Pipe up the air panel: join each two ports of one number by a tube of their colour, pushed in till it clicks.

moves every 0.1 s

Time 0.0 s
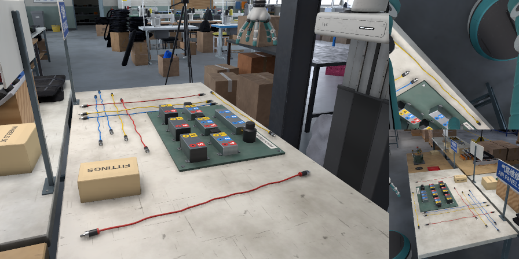C523 R570541621500600500534500406158t500410647i585472647m553573647r447573647l415472647e616403570

R501499499
R500502492499504500500t500504500i496501500m498497500r502497500l504501500
R499507480498509500500t500507500i493502500m496494500r504494500l507502500
R498513467497518499500t500510500i491503500m494492500r506492500l509503500
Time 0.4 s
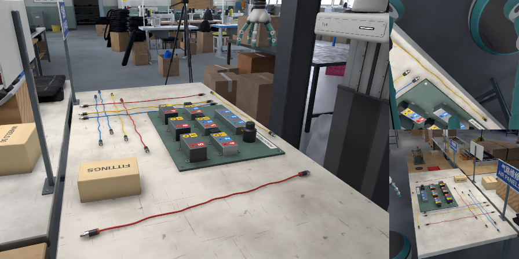C523 R569543616500600498524498403153t500416647i580474647m550568647r450568647l420474647e615403569

R497517456495527498500t500510500i491503500m494492500r506492500l509503500
R497519452494531497500t500509500i490503500m494492500r506492500l510503500
R497518455493533496500t500506500i490504500m494491500r506491500l510504500
R497516459493534495500t500505500i490504500m494491500r506491500l510504500
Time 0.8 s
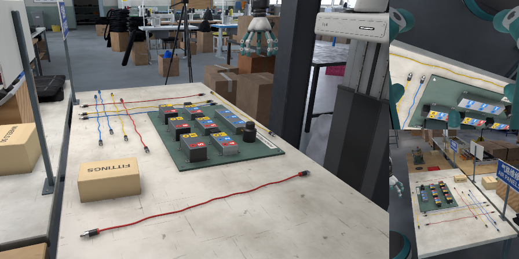C523 R568551595503599488476489404128t500426647i568478647m542558647r458558647l432478647e610404567

R497515462493533495500t500505500i490504500m494491500r506491500l510504500
R498514464494533494500t500506500i490503500m494491500r506491500l510503500
R498514465494533493500t500507500i489503500m493491500r507491500l511503500
R498514466494533492500t500508500i489503500m493491500r507491500l511503500
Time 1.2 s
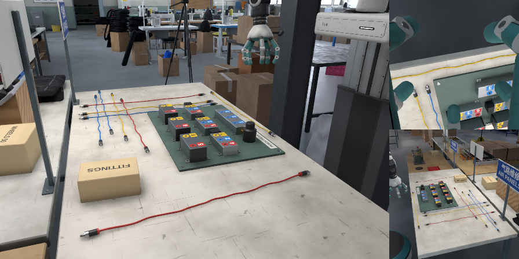C523 R567558579504597478431487429106t500434647i556482647m535547647r465547647l444482647e604406566

R498513467494533491500t500509500i489503500m493491500r507491500l511503500
R498513467494532490500t500509500i489504500m493491500r507491500l511504500
R498512468494532489500t500509500i489504500m493491500r507491500l511504500
R498512468494532488500t500509500i489504500m493490500r507490500l511504500
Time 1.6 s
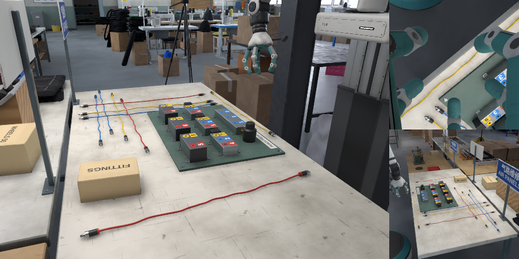C523 R566564564507594467404497473081t500445647i543486647m526537647r473537647l457486647e597410565

R498513468495531488500t500510500i493502500m496494500r504494500l507502500
R498513468495531487500t500510500i494502500m497495500r503495500l506502500
R499513468495531486500t500511500i495501500m497496500r503496500l505501500
R498513468495531485500
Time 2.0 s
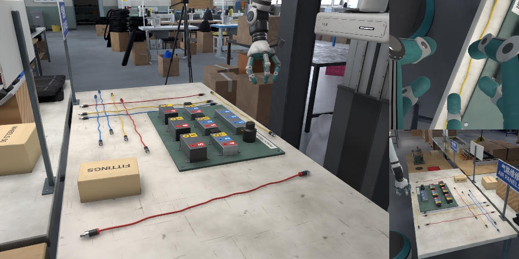C523 R565570549508590457404518520062t500458647i535488647m522530647r478530647l465488647e589416564

R498513467495530484500t500506500
R498514465495529484500t500504499i495502498m497495498r504495498l505502498
R498514464495529483500t500503500i500500499m500500499r500500499l500500499
R498515462496529482500t500502500i501500500l499500500
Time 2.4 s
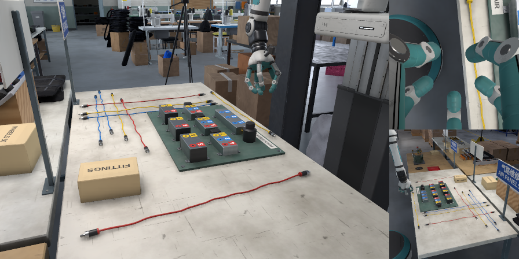C523 R564576533510584447430544557054t500463647i533489646m520527646r480527646l467489646e580423560

R498516460496528481500m501502501
R498517456496527481500r499501501
R497519453496526481500
R498517458497522484500
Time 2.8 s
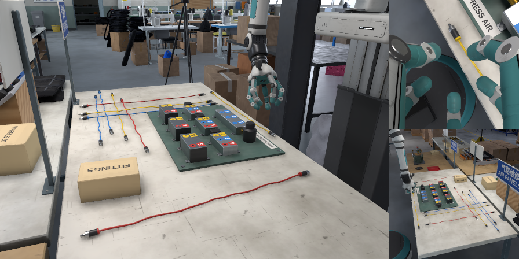C523 R563585513512579439474561574056t500464647i534489647m521529647r479529647l466489647e570433550

R499513468498515489500
R499507481498508494500
R500502493
hold
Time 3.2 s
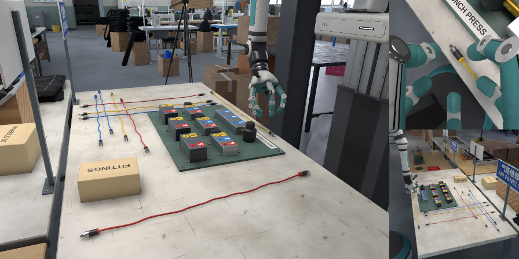C523 R563587505512577437487564576056t500464647i534489647m521529647r479529647l466489647e567438544

hold
hold
hold
R501498501
hold
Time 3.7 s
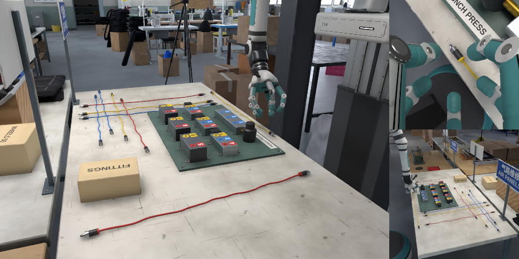C523 R563587506512577437487564575056t500464647i534489647m521529647r479529647l466489647e567438545

hold
R501501499500499500500t500501500m499499500r501499500
R502511492500493500500t500505500i496501500m497496500r503496500l504501500
R502522485500488500500t500508500i493502500m497495500r505494500l507502500
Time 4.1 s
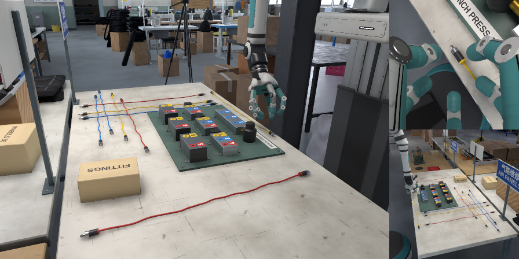C523 R563591503516577438481564574051t500467647i533489647m520527647r480527647l467489647e566440543

R501524486500489500500t500506500i490503500m497495500r504495500l510503500
R501521490500492501500t500506500i495502500m497495500r504495500l505502500
R502517495500496501500t500504500i495502500m496496500r503496500l505502500
R502513499t500511496i487504494m491488494r509488494l513504494
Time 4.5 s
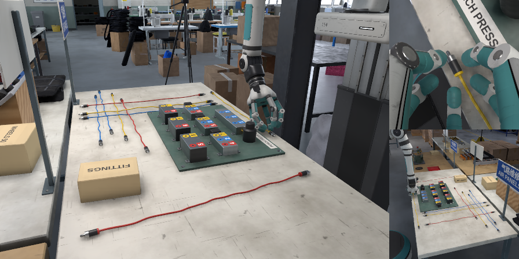C523 R564600499522577440474564572036t500474647i525492647m516521647r485521647l475492647e561450538

R501507501500500500500t500502500i499500500m499499500r501498500l501501500
Ri501500501m501501501l499500501
Rr497504502
Rr497504502
Rt500502500i499500500m501502501r500501501l501500500
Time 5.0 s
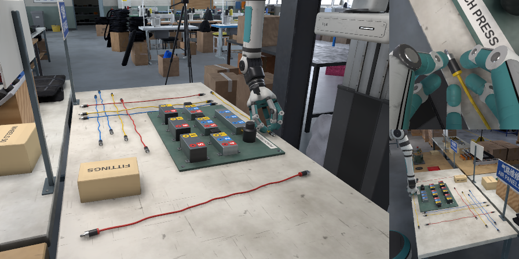C523 R564601499522577440474564572029t500476647i523493647m513517645r487517645l477493647e561452538

R500500501t500506500i495501500m498498501r502498501l505501500
R499501502t500509500i492503500m496495501r504495501l508502500
R499501502t500510500i490503500m494493501r506493501l510503500
R500501502t500506500i495502500m496495501r503497501l505502500
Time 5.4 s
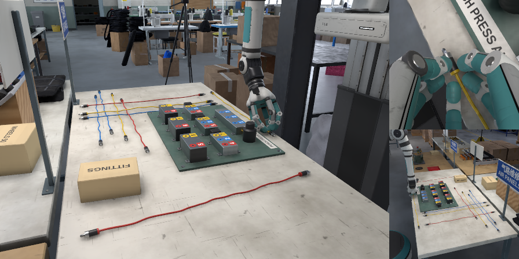C523 R563601500522577440474564572017t500484647i517495647m510513647r490513647l483494647e560452538

R501501502t500505500i494502500m497496500r503496500l506502500
R501501503t500505497i493502496m496495496r505494496l507502496
R500501503t500515491i479507486m487483486r514483486l521507486
R500501502t500524483i468510474m480474474r521473474l532511474
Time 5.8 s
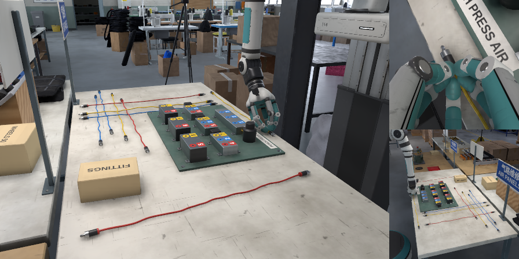C523 R563602501522577440474564572004t500491645i510497645m507508645r493508645l490496645e560453539

Ri469510474m480474474r520474474l531510474
R501500501t500495502i501500502m502504502r498503502l499500502
Rt500501499i496501498m497497498r503497497l504501498
Rt500496502i502499502m501503502r499502502l498499502
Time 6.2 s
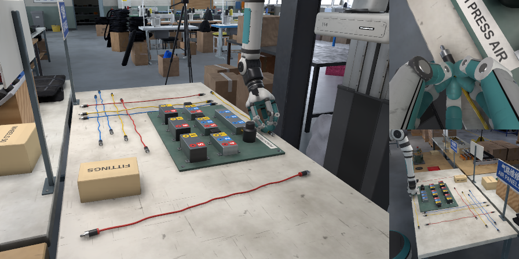C523 R563602501522577440474564572006t500489646i511496646m507508645r493508646l490496646e560453539

R501497500t500504498i493503496m495495497r505494496l507503496
R501495500t500514492i480507486m488484487r513484487l520507486
R501493500t500523484i468511473m480474474r520474473l532511473
R500490501t500520486i471510476m482476477r519476476l529510476
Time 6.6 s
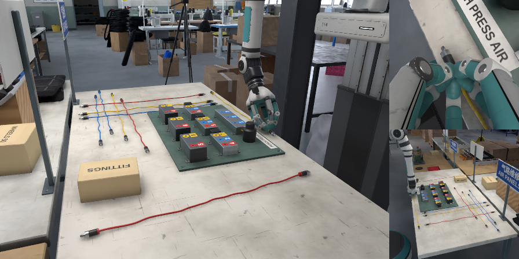C523 R563601501522577440474564572002t500492645i509497645m506507645r494507645l491497645e561451539

R500486501t500499500i498501499m498499499r502498499l502501499
R501483500t500507496i487504492m491490492r509489492l513504492
R501481500t500515490i478507483m485481483r515481483l523507483
R501481500t500518488i474508480m484479480r516478479l526509480
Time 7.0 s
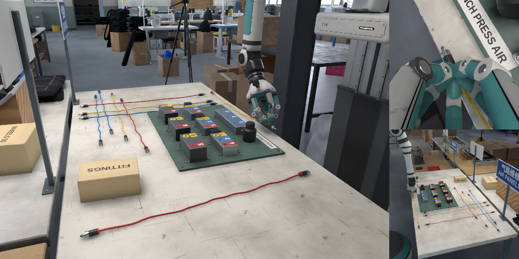C523 R563594501522577440474564572003t500491645i509497645m507508645r494507646l491497645e563445539

R501487501t500515490i477507483m485481483r515481483l523508483
Rt500515490r515481482
Rr514481483
Rt500514491i478507484m486482484r514482484l522507484
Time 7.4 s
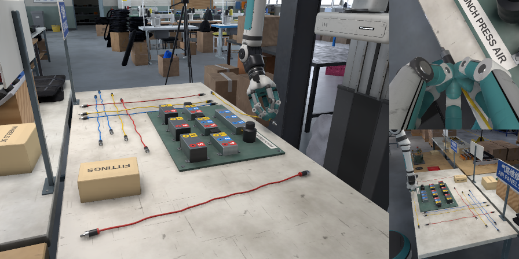C523 R563591501522577440474564572002t500492645i509497645m507507645r494507645l491497645e565442539

R501497500i479507484l521507484
R501486500502501500500i479507485m486483485
R501473500504502499500t500513491l521507485
R500460500507503498500i480507485r513483485
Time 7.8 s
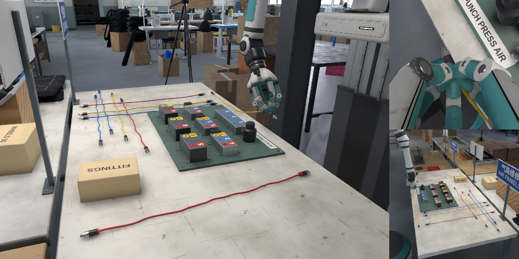C523 R563583501522579443476561575002t500492645i509497645m507507645r494507645l491497645e568435538

R500470500506503498500l520507485
R500488500r514482484l521507484
R500499500t500514491i478507484m486482484l522507484
R500499501i478507483r514481483l522507483
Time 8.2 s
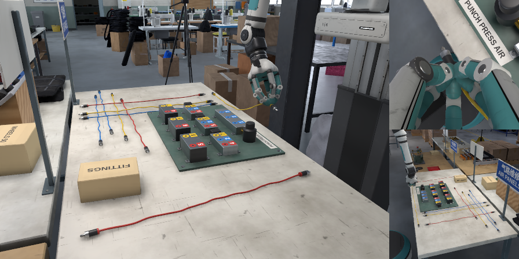C523 R563577501522581446479558578002t500492645i509497645m507507645r494507645l491497645e573427536

Rt500515490m485482483
hold
Ri478507484m486482484
hold
R496494501501501500500
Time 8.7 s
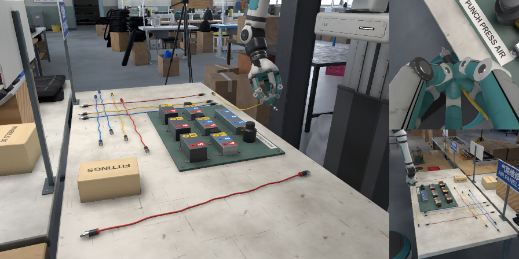C523 R563577501522581445478558578002t500492645i509497645m507507645r494507645l491497645e573427536

R489484501503502499500
R478474501507504498500
R467467500511505497500t500514491
R456468500514507497500
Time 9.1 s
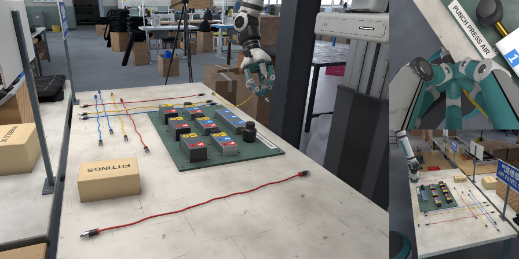C523 R553567501521586453484550585002t500492645i509497645m507507645r494507645l491497645e580419534

R449476501516509497500
R445486501518511497500l522507484
R446494501518511498500r514482484
R468498501511507499500i479507484l521507484
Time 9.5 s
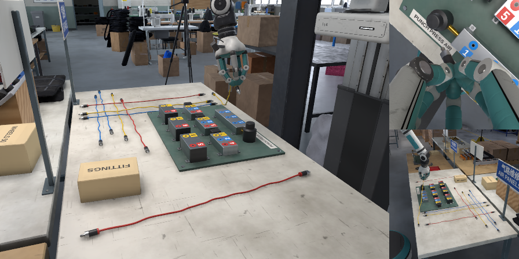C523 R529560502519595474499527596002t500492645i509497645m507507645r494507645l491497645e580421528

R492499501
hold
R501499501500500500500
hold
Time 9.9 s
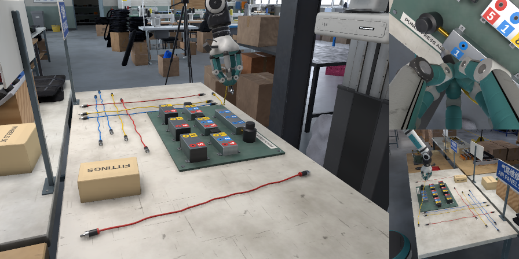C523 R527560502519595477501524597002t500492645i509497645m507507645r494507645l491497645e579421527

hold
hold
hold
R490499501502501500500
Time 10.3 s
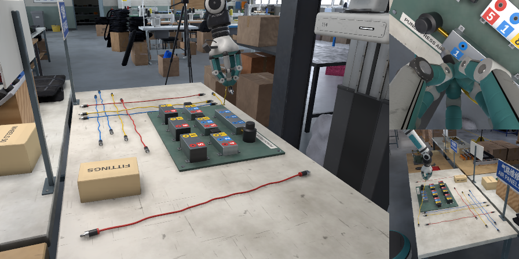C523 R527560502519595477501523597002t500492645i509497645m507507645r494507645l491497645e579422527

R477499501505503500500
R462499501509506500500
R452498502513509500500
R447498502517511500500
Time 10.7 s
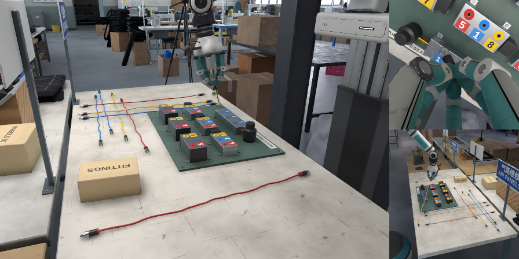C523 R511560502518598488510510599002t500492645i509497645m507507645r494507645l491497645e573429524

R446499501518512501500
R452503500517511503500
R458507501516510503500
R464513501514509503500
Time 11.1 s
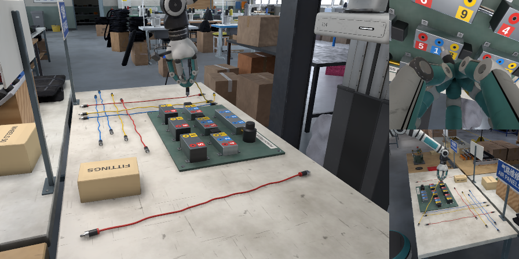C523 R489562503516598511527485595002t500492645i509497645m507507645r494507645l491497645e564448518

R473525501513508503500
R481534500512507504500
R490533500509505503500
R497525500505503502500
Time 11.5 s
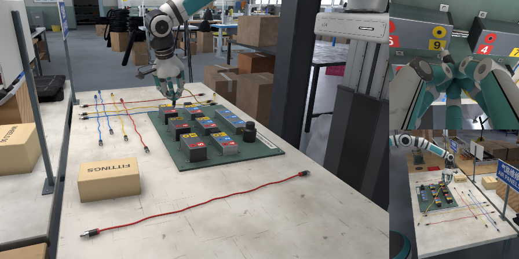C523 R479575503514596526538470588002t500492645i509497645m507507645r494507645l491497645e560472513

R501513501502502502500
R501504501
hold
hold
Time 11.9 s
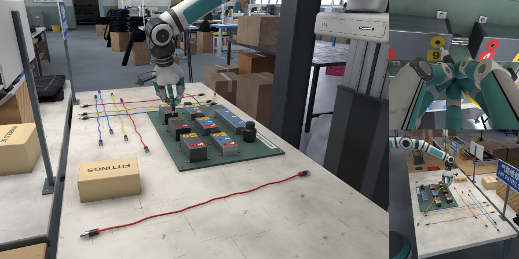C523 R479578503513595528540469586002t500492645i509497645m507507645r494507645l491497645e560475512

hold
R501501498
R500503496
R501504498
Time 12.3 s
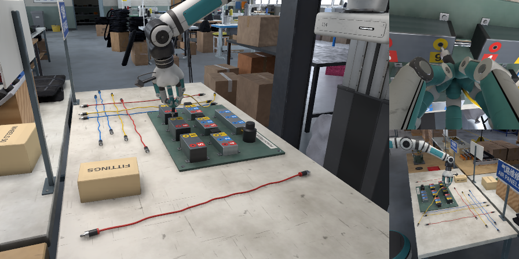C523 R479579502513595528540469586002t500492645i509497645m507507645r494507645l491497645e560477512

R503503501
R504502502
R503502503
R503502503
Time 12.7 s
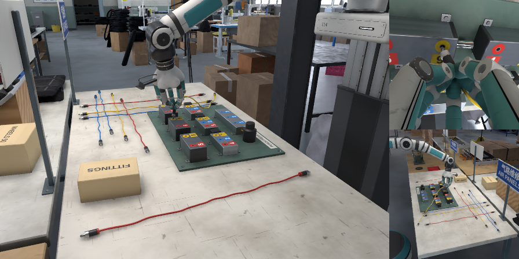C523 R479581502513595528540470586002t500492645i509497645m507507645r494507645l491497645e560477512

R503502503
R502502501
R501502499i479507485m486483485l521507485
R500501497t500509495i485505490m490488490r510487490l515505490
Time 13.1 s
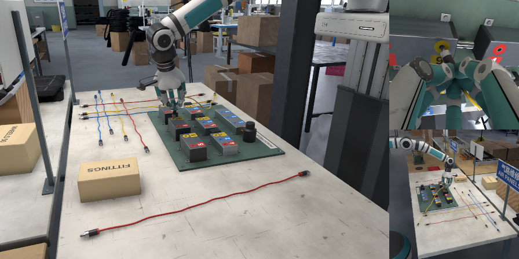C523 R480582502513595528540470586002t500492645i509497645m507507645r494507645l491497645e560477512

R499500495t500505497i491503494m493493494r506492494l509503494
Rt500502499i495502497m496496497r504495497l505502497
R501501499l506502496
Rt500504498i492502496m494493496r505493495l508502496
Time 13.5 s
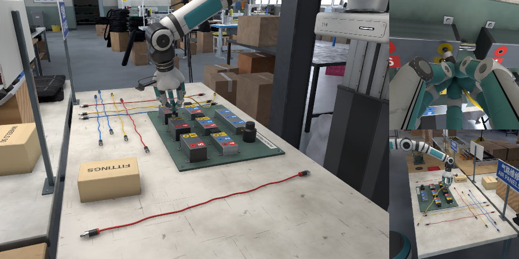C523 R479582501513595528540469586005t500490645i510497646m507509646r494509646l490497646e560479511

Rt500505497i491503495m493492495r506491494l509503495
Rt500506497i489503494m493491494r507490494l511503494
Rt500507496i488504493m492490493r508489493l512504493
R501499501t500508495i487504492m492489492r508488491l513504492
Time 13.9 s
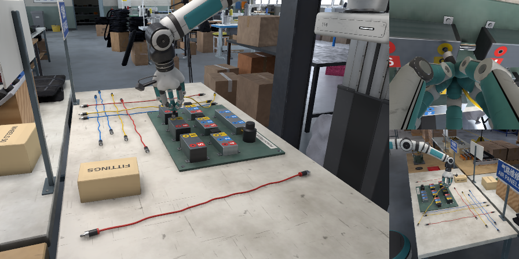C523 R479582501513595528540469586004t500491645i509497646m507509646r494508646l490497646e560479511

Rt500509495i486504491m491488491r509488490l514504491
Rt500509494i485505490m490487490r510487489l515505490
Rt500510494i484505489m489487489r510486489l516505489
Rt500511494i483505489m489486489r511485489l517505489
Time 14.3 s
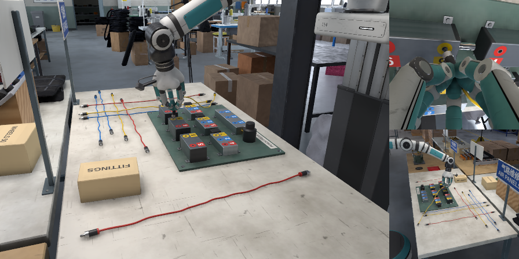C523 R479581501513595528540469586003t500491645i509497645m507508646r494508646l491497646e560479511

Rt500511493i482506488m488485488r512485487l518506488
R501501500500500500500t500512492i481506487m488484487r512484486l519506487
R501503499t500498501i501499501m499501501r500501501l499500501
R501503499t500498502
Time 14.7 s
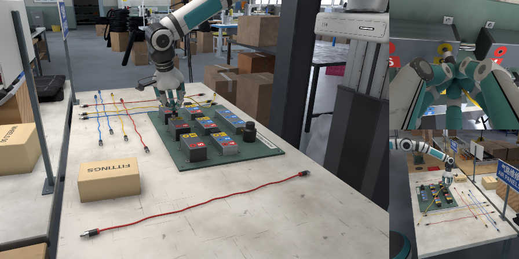C523 R479582501513595528540469586004t500491645i509497646m507509646r494508646l490497646e560480511

Rr500501501
Ri499500500m499498500
Rr502498499
Rm498496498
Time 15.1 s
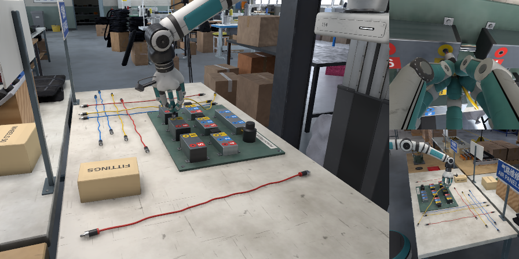C523 R479582501513595528540469586010t500489647i512497647m508511648r492511648l488497647e560480511

Rm497496498r502497498
Rr503496497
Rm496495497
Rr503496497
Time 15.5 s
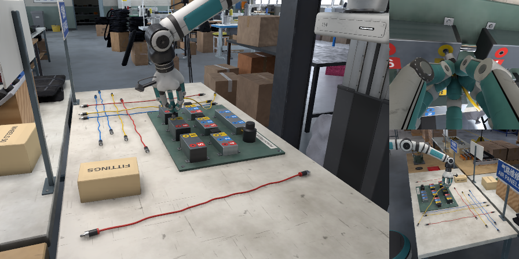C523 R479582501513595528540469586009t500489647i512497648m508510648r492511648l488497647e560480511

R501501500499500500500m496495497r504495497
R501500499497500501500m496495497
R501500499496500502500
R500499499494500503500m496495497r504495497
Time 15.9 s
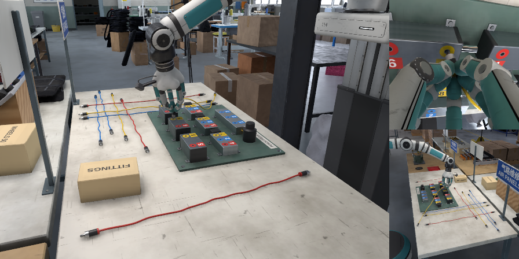C523 R479582500512596525540472587008t500489647i512496648m507510647r492510647l488497647e560477512

R499499498493500503500
R499500498493500503500r505495497
R500500498494500503500m495495497r505495497
R500500498495500503500
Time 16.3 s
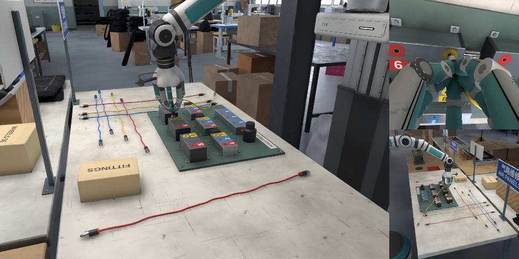C523 R478581499507598516541482589007t500489647i512496648m507509647r493509647l488496647e560471514

R501502499496500502500r505495497
R502506500m495495496
R503508500r505495497
R503510500
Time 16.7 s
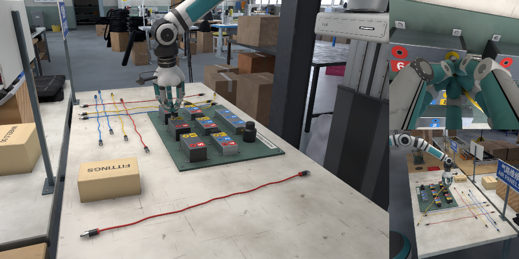C523 R478581499505599513542486590006t500489647i512496648m508508647r494508647l488496647e560469514

R504512501
R504513501m493497497
R505515500t500501499l502501499
R505518500r505497498
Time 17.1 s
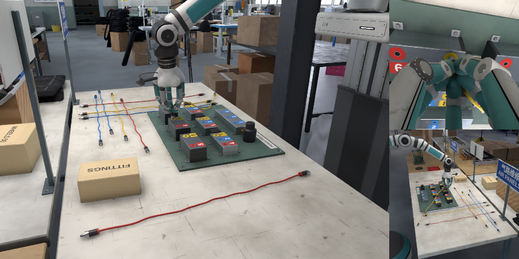C523 R478582499505599514542486590005t500488647i512495648m508507646r494507646l488496648e560470514

R506519500
Rm492498498
R505518499m492499498r504498498
Rm491499499
hold
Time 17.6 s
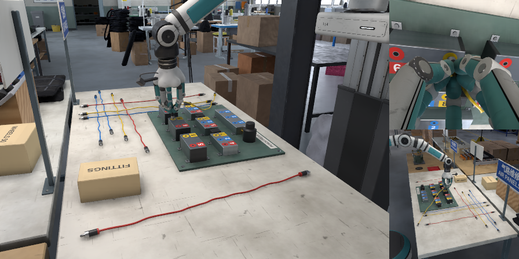C523 R478582499504599514542486590006t500488647i512495648m508507645r493508646l488495648e560470514

R505516498m491500499
R505513498m491500499r505499499
R505511497m491500499
R504509497m491500499
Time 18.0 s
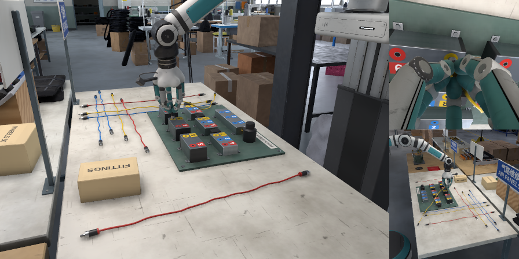C523 R478582499505599514542485590007t500488647i512496648m507508647r493509647l488496648e560470514

R505510498
R506514499m491499498
R507517499
R507519499r506497497
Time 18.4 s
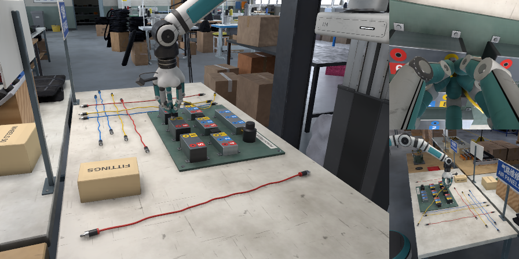C523 R478582499504599514542486590007t500488647i512496648m507508647r493509647l488496648e560470514

R507520499
R507520499m491500498
hold
Rm493502500
Rr507499497
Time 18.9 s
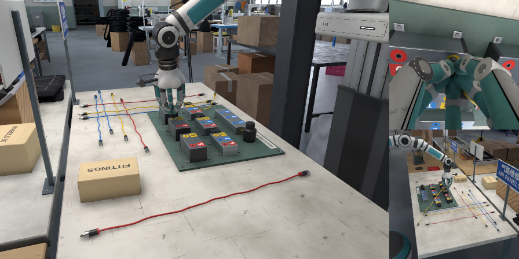C523 R478583498504599514542486590005t500488647i512496648m505507645r492508647l488495648e560470514

R505513500m494503501
R503508501r508499498
R502502501m494503501
R502498501m495504501r509499497
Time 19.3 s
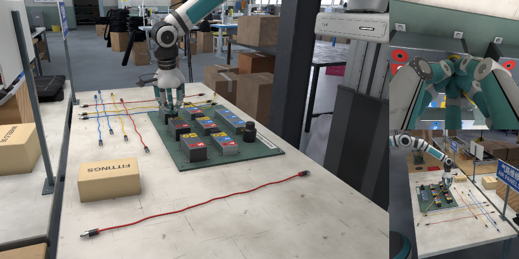C523 R478583498505599513542486590006t500488647i512496648m505508647r492509648l488496648e560470514

R501496502t500498500i501500499m497507501r507502497l499500499
R502496502t500494500i505499499m500510500r505505496l495499499
Rt500491500i508497499m504514499r502509496l492498499
Rt500489500i510497500m506517499r499512496l490497500
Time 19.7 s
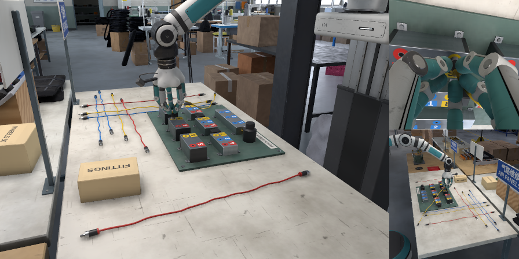C523 R478582498506599513542486590018t500481647i517495646m508515646r492514645l483495646e560469514

R501497502t500489500i511496500m508519499r495514497l489496500
Rt500489499i512496500m511519498r491516498l488496500
Rt500489500i512496500m511510500r488517500l488496500
Rt500491500i509497500m507502501r490508503l491497500
